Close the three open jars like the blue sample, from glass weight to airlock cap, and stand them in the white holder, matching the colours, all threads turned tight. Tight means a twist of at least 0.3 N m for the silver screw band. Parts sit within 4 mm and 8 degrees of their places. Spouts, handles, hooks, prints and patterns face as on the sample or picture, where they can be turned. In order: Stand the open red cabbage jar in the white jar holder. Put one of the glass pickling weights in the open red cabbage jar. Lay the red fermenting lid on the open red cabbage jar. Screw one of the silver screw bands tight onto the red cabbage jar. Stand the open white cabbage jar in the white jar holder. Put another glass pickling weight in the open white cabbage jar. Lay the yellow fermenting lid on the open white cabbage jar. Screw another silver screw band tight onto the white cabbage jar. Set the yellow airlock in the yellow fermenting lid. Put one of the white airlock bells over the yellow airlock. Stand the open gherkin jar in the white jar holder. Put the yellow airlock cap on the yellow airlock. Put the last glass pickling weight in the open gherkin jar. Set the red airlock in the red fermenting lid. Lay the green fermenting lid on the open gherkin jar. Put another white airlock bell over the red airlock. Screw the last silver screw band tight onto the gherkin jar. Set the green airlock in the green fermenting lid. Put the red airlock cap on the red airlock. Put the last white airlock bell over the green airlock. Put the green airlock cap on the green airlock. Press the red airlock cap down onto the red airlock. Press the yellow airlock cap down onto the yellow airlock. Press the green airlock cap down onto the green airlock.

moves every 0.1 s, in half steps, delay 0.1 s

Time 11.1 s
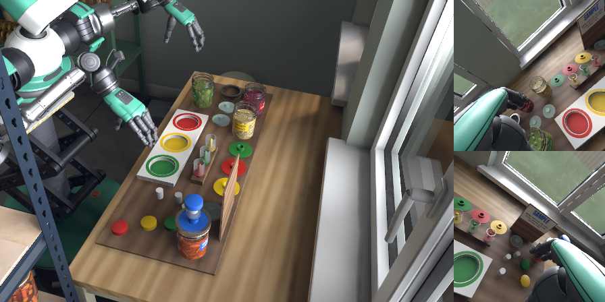C541 R450682472500600500593500464096t515488623i521606624m504606625r487607622l472604602e365673438 L473666574500600501407499536096t515512623i521394624m504394625r487393622l472396602e433661655

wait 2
Li501500500r500511501l500502501
Li502500500m501500500r500542494l502524507
Li502500500m502500500r502563467l506554496
Lr503550448l507561468
Ll505538455
Ll501511465
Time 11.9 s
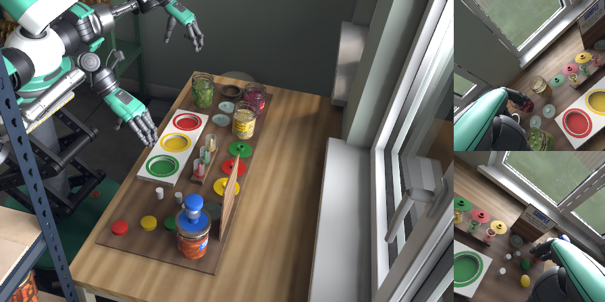C541 R450682472500600500593500464096t515488623i521606624m504606625r487607622l472604602e365673438 L473666574500600501407499536096t515512623i523394624m506394625r489457590l477451597e433661655

Ll500500486
Lr500499495l500499494
hold
Ri501500500r500489501l500498501 Lr500500498
Ri502500500m501500500r500458494l502476507 Lr500500499l500499499
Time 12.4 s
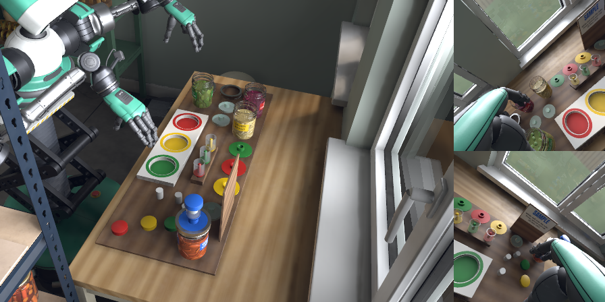C541 R450682472500600500593500464096t515488623i521606624m504606625r487607622l472604602e365673438 L473666574500600501407499536096t515512623i523394624m506394625r490460567l479462560e433661655

Ri502500500m502500500r502437467l506446496
Rm502500500r503450448l507439468
Rr502478457l505462455
Rl501489465
Rl500501487
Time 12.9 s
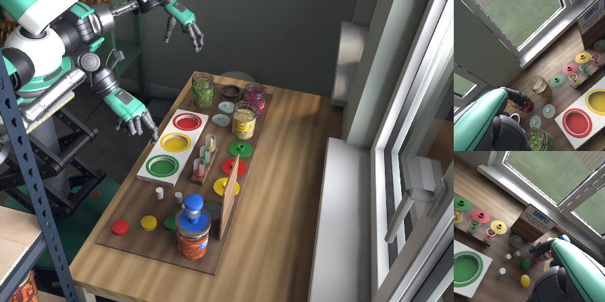C541 R450682472500600500593500464096t515488623i523606624m506606625r490540574l479537576e365673438 L473666574500600501407499536096t515512623i523394624m506394625r490460566l478461559e433661655

Rr500500498l501500496
Rr500500498l501500498
R499500503504502498500r500500498
R501502508508502499500r500500498
R503504512513504499500l500501499
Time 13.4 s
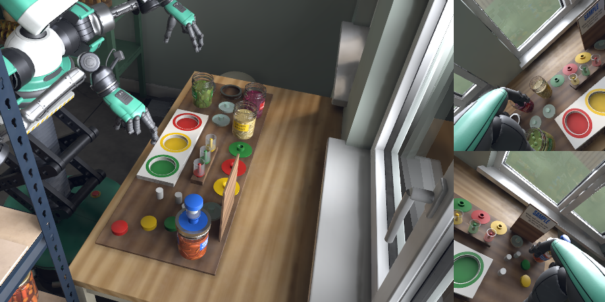C541 R450682473500600502593500463096t515488623i523606624m506606625r490539568l479538561e365673438 L473666574500600501407499536096t515512623i523394624m506394625r490460566l478461559e433661655

R505506517519506498500e495498498
R505506522525510498500r500501499l500501499e492496497
R505504526532512497500e490496496 L498498501
R504504531539514499500e490500496
R506502534543518499500e487500495
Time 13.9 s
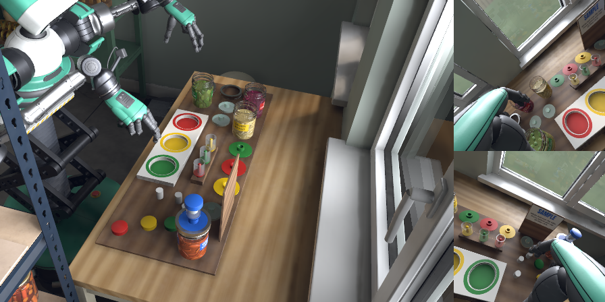C541 R451683478502598519591506458096t515488623i523606624m506606625r490540567l479539560e364673437 L473666574500600501407499536096t515512623i523394624m506394625r490460566l478461559e433661655

R507500536550522500500e487500495
R506496541555524503500e487502495
R506492541563528506500e485502495
R508484540569532510500e482500494
R510478539575536514500e482498494
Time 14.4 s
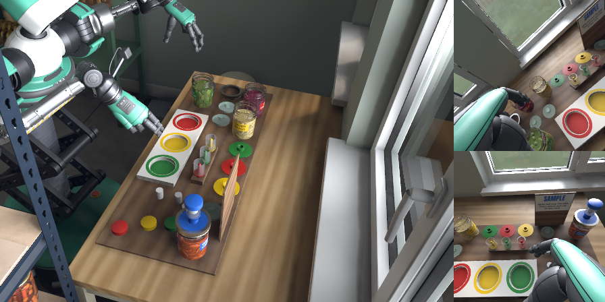C541 R454682490510576564579533448096t515488623i523606624m506606625r490540566l479539560e361673436 L473666574500600501407499536096t515512623i523394624m506394625r490460566l478461559e433661655

R510472535580540518500e482502494
R512462528584542523500e478500494
R515458520590546527500e478502494
R518452507597548533500e475502493
R522450495602550539500e475502493
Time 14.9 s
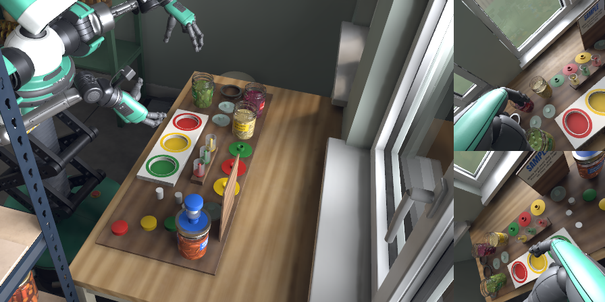C541 R458671499533519593550579466096t515488623i523606624m506606625r490540566l479539560e356673435 L473666574500600501407499536096t515512623i523394624m506394625r490460566l478461559e432660655

R526444480608550543500e476500495
R531440470615550547500e476504495
R533436464623546543500e479504496
R534434473617538529500e486506497
R529436487595530508500e493506499
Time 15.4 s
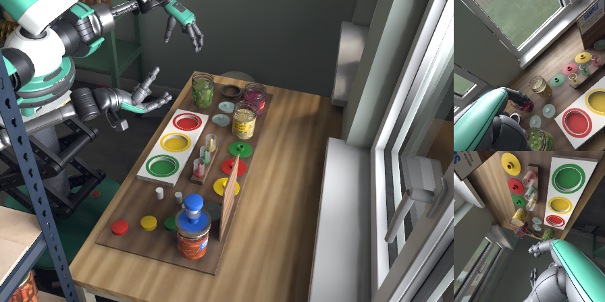C541 R466655492569462562518592535096t515488623i523606624m506606625r490540566l479539560e350673433 L473666574500600501407499536096t515512623i523394624m506394625r490460566l478461559e433661655

R522446501570526490500e503508501
R516458506552528484500e510512502
R512470503544534486500
R509488496539538490500e514514503
R507506486534542499500e514514503
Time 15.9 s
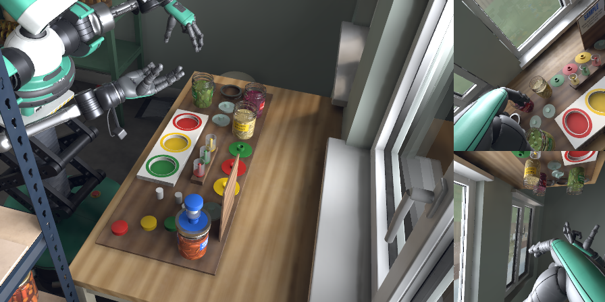C541 R472642488576436509537554576096t515488623i523606624m506606625r490540566l479539560e351675434 L473666574500600501407499536096t515512623i523394624m506394625r490460566l478461559e432660655

R504528479530544509500e514514503
R495546474527546517500e515512505
R489564474521546524500e512512503
R481576476517546530500e515512505
R472588475514544538500e515510505
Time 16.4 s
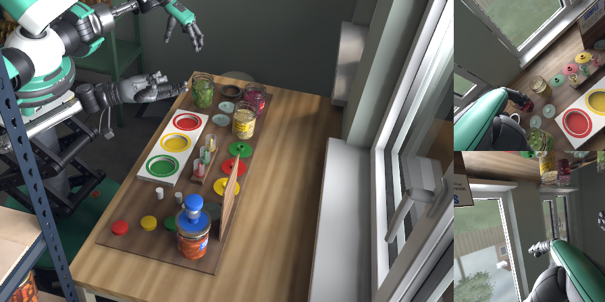C541 R472651481576446464561540568096t515488623i523606624m506606625r490540566l479539560e355678434 L473666574500600501407499536096t515512623i523394624m506394625r490460566l478461559e433661655

R461596471517544545500e512510503
R456598458532546549500e512502503
R456586438559550547500e507492501
R465564428584552534500e502482499
R473534431595554518500e499478498
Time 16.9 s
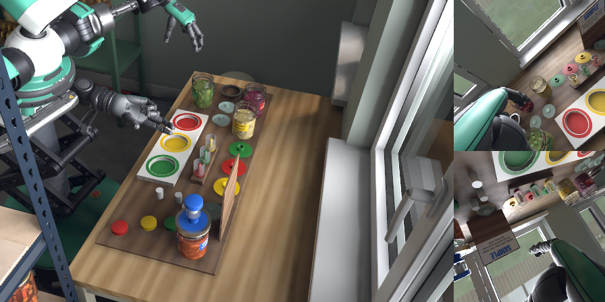C541 R461678468564496423569548554096t515488623i523606624m506606625r490540566l479539560e357679435 L473666574500600501407499536096t515512623i523394624m506394625r490460566l478461559e433660655

R479516446595554508500e499478498
R479504461590554501500e497476497
R479496472584552499500e495478498
R477490482580548499500e496480500
R478486490574546499500e495484498
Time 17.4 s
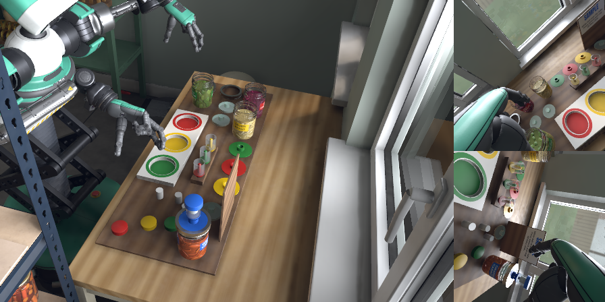C541 R454684457525562426591511540096t515488623i523606624m506606625r490540566l479539560e356674435 L473666574500600501407499536096t515512623i523394624m506394625r490460566l478461559e432660655

R479482496567544500500e495484498
R481478502561540500500e495486498
R480476504556538500500e493486499
R481476506550534500500e493490499
R483474507544530501500e496488500
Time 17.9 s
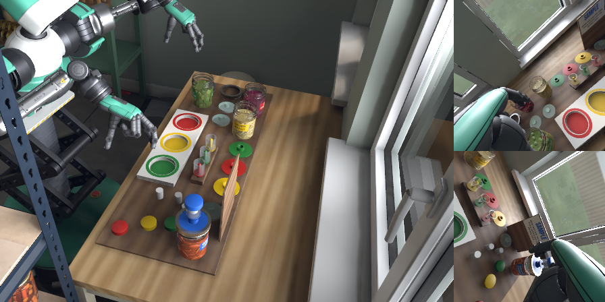C541 R448680458506594465600496506096t515488623i523606624m506606625r490540566l479539560e355670434 L473666574500600501407499536096t515512623i523394624m506394625r490460566l478461559e433661655

R486476508538526501500e496488500
R488478507533522501500
R490480507529518501500
R492486506522514501500
R493488505516510502500
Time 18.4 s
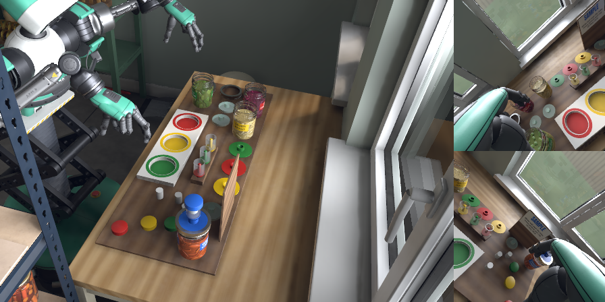C541 R444675461501600494599498484096t515488623i523606624m506606625r490540566l479539560e354668434 L473666574500600501407499536096t515512623i523394624m506394625r490460566l478461559e432660655

R497492503509506501500
R498496501
hold
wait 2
R500502500501500502500 L500500500
Re496494500 L500502500
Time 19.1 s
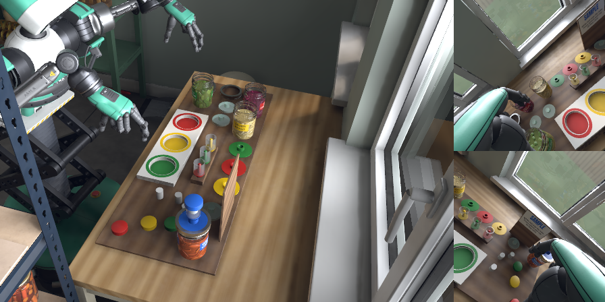C541 R444674462500600500598500480096t515488623i523606624m506606625r490540566l479539560e353667434 L473666574500600501407499536096t515512623i523394624m506394625r490460566l478461559e432660655

hold
Re489486500 L500500500e493488505
Re487482501 Le490484507
R500498500e484478503 Le487478510
Re484478503 Le487478510
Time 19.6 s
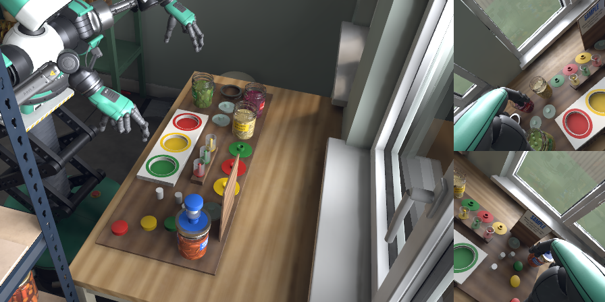C541 R444674462500600500598500480096t515488623i523606624m506606625r490540566l479539560e352665434 L473666574500600501407500536096t515512623i523394624m506394625r490460566l478461559e431659656

R500502500e484474503 L500502500e485474511
Re484474503 Le485474511
Re482472503 Le485470511
Re483468505 Le483466512
Re483464505 Le483464512
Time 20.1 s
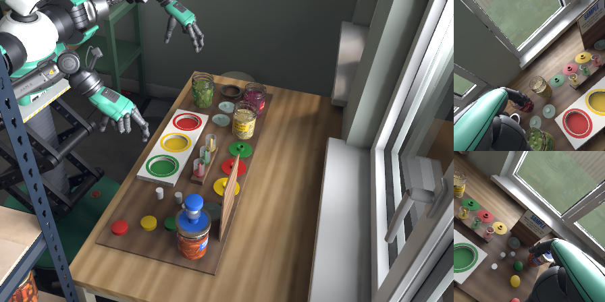C541 R444674462500600500598500480096t515488623i523606624m506606625r490540566l479539560e348658435 L473666574500600501407499536096t515512623i523394624m506394625r490460566l478461559e428652658

Re483466505 Le484466509
Re484464504 Le484464509
R503500501e486468504 L502500499e486466508
Re489472505 Le489470505
Re487468505 Le489468505
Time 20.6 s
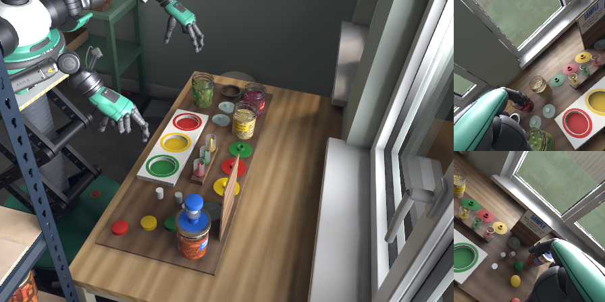C541 R444674462499600500598501480096t515488623i523606624m506606625r490540566l479539560e344649436 L473667574499600501407499536096t515512623i523394624m506394625r490460566l478461559e424643661

Re485462506 Le487462505
Re487462505 Le487460505
Re489462505 L500500500e487460505
R500500500e489464505 Le489462505
Re491464504 Le491462504
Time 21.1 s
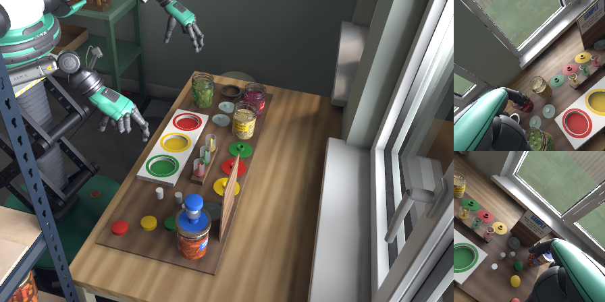C541 R444674462499600500598500480096t515488623i523606624m506606625r490540566l479539560e341640438 L473666574500600501407499536096t515512623i523394624m506394625r490460566l478461559e421634662

Re493468503 Le490468502
Re493470505 Le493470503
Re493466505 L501498502e492464501
R500498500e493468505 L500498500e494466501
Re494476502 Le496474500
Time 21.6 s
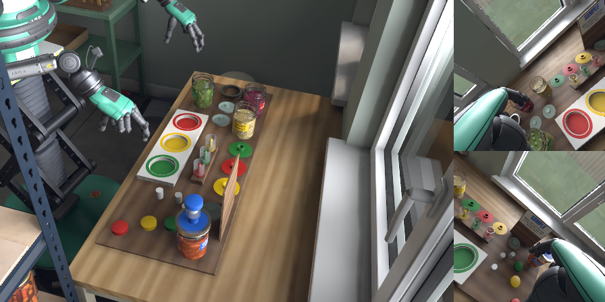C541 R444674462499600500598501480096t515488623i523606624m506606625r490540566l479539560e340632439 L473666574499600501407499536096t515512623i523394624m506394625r490460566l478461559e419625663

Re496482502 Le498482501
R500500500e498488501 L500498500e498486501
Re498488501 Le498488501
R500496500
hold
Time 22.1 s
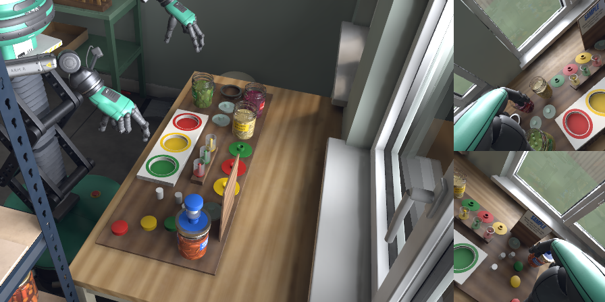C541 R444674462499600500598501480096t515488623i523606624m506606625r490540566l479539560e339627440 L473666574500600500407499536096t515512623i523394624m506394625r490460566l478461559e418620663

hold
hold
hold
B503501501
B509502505
B518504510
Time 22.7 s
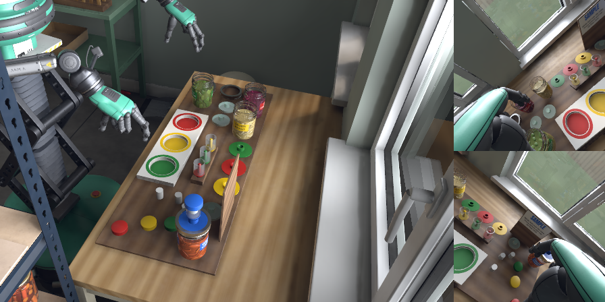C541 R444674462500600500598500480096t515488623i523606624m506606625r490540566l479539560e340627440 L473666574500600501407500536096t515512623i523394624m506394625r490460566l478461559e418620663

B526506514
B532507517
B536508519
B539509520
B539509520
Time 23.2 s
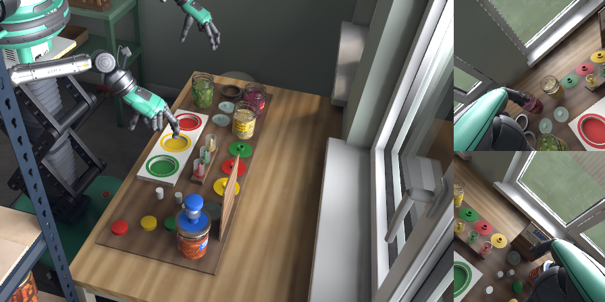C541 R465674466499600500599500486096t515488623i523606624m506606625r490540566l479539560e359627438 L488666580499600501405499531096t515512623i523394624m506394625r490460566l478461559e426620665

B536509519
B530507517
B524506513
B517504509
hold
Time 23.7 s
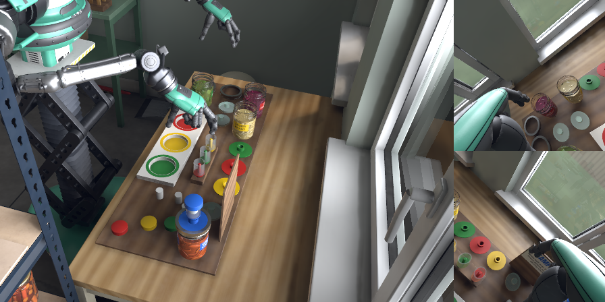C541 R488674472499600500600501492096t515488623i523606624m506606625r490540566l479539560e385627437 L504667587499600500403499525096t515512623i523394624m506394625r490460566l478461559e437620668

hold
L494496501
hold
hold
hold
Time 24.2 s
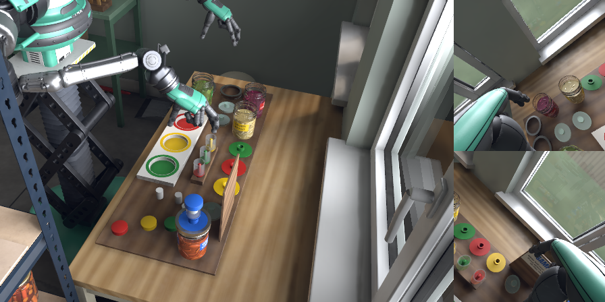C541 R488674472500600500600500492096t515488623i523606624m506606625r490540566l479539560e387626438 L503666587500600500403500525096t515512623i523394624m506394625r490460566l478461559e438620669

hold
hold
hold
hold
Le500512500
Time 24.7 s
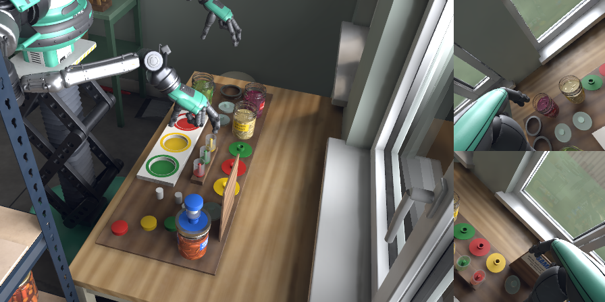C541 R488674472500600500600500492096t515488623i523606624m506606625r490540566l479539560e387627438 L504666587499600500403499525096t515512623i523394624m506394625r490460566l478461559e439620669

Le501528497
Le502540495
Le500542496
Le499544494
Le499546492
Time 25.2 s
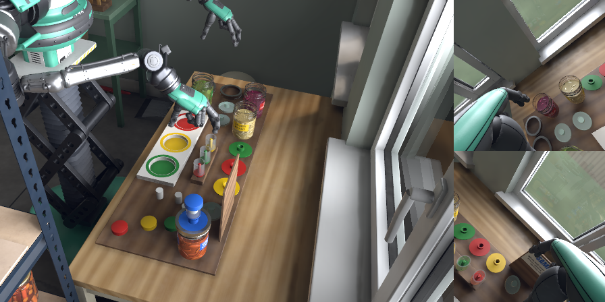C541 R488674472500600500600500492096t515488623i523606624m506606625r490540566l479539560e387627438 L504666587499600500403499525096t515512623i523394624m506394625r490460566l478461559e439627668

Le500550489
Le500554485
Le498558481
Le497558477
Le496564471
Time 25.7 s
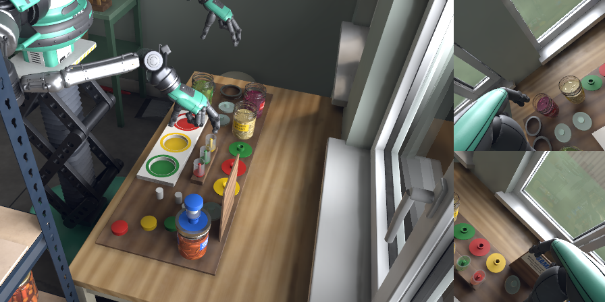C541 R488674472500600500600500492096t515488623i523606624m506606625r490540566l479539560e387626438 L504666587499600500403499525096t515512623i523394624m506394625r490460566l478461559e438639665

Le498568464
L500502500e495572458
Le494572450
L500500500e493572442
Le493556449
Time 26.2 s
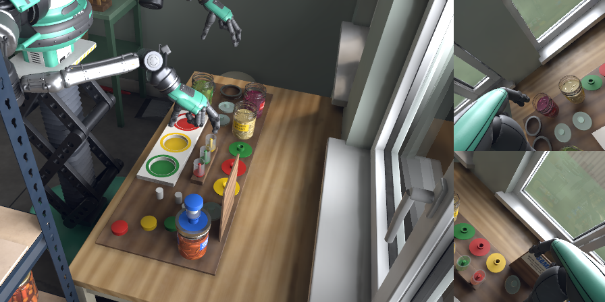C541 R488674472500600500600500492096t515488623i523606624m506606625r490540566l479539560e387627438 L504666587499600500403499525096t515512623i523394624m506394625r490460566l478461559e437657656

L498500501
hold
hold
hold
L506492499t500499500i500502501m500501500
L516490496t500497501i500504501m500502500
